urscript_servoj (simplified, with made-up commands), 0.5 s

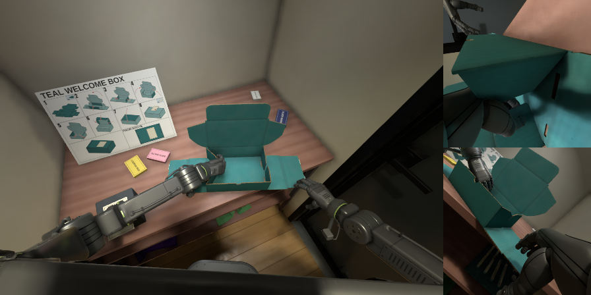R joints -21 58 -22 107 50 -4 -6, 387 -276 855, 32 20 -93, 81 45 38, 70, tips 12 -2 105, 18 80 106, 3 81 105, -10 81 102, -23 81 89. L joints 20 28 -58 93 5 -28 -39, 510 46 850, 79 13 -60, -8 99 11, 1, tips 15 -36 102, 17 -54 106, 4 -47 104, -10 -44 102, -23 -46 92. Torso joints 844. Base. Head 3 54. Camera 120 0 1505, 58 3 -81, 5 -100 0
right: servoj([-0.3743, 1.0176, -0.3757, 1.8647, 0.8693, -0.0626, -0.1097])
right: rq_move(33)
right: set_thumb([0.012, -0.002, 0.105])
right: set_index([0.018, 0.080, 0.106])
right: set_middle([0.003, 0.081, 0.105])
right: set_ring([-0.010, 0.081, 0.102])
right: set_little([-0.023, 0.081, 0.089])
left: servoj([0.3504, 0.4860, -1.0047, 1.6153, 0.0955, -0.4891, -0.6783])
left: rq_move(251)
left: set_thumb([0.015, -0.036, 0.102])
left: set_index([0.017, -0.054, 0.106])
left: set_middle([0.004, -0.047, 0.104])
left: set_ring([-0.010, -0.044, 0.102])
left: set_little([-0.023, -0.046, 0.092])
set_torso([0.844])
set_base([0.000, 0.000, 0.0000])
set_head([0.0500, 0.9498])

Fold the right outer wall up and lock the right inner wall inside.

right: servoj([0.0252, 0.9068, -0.9559, 1.1935, 0.5966, 0.6832, 0.2082])
right: set_index([0.018, 0.081, 0.105])
right: set_middle([0.003, 0.082, 0.105])
right: set_little([-0.023, 0.082, 0.089])
left: servoj([0.3365, 0.4817, -0.9934, 1.5805, 0.0616, -0.4413, -0.6819])
left: rq_move(255)
left: set_thumb([0.013, -0.039, 0.101])
left: set_index([0.017, -0.045, 0.104])
left: set_middle([0.004, -0.047, 0.105])
left: set_little([-0.023, -0.047, 0.092])
set_base([0.000, 0.000, -0.0001])
